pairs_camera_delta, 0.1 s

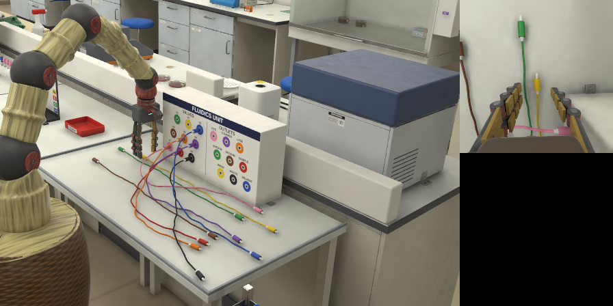R -311 -13 2135, -7 90 43, 73 -25 63, 58. Base. Camera 889, 4 -92 -39

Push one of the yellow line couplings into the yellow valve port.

position x=+1 y=+1 z=+0 grip=-33 | base forward=+0 left=+0 turn_left=+0.0
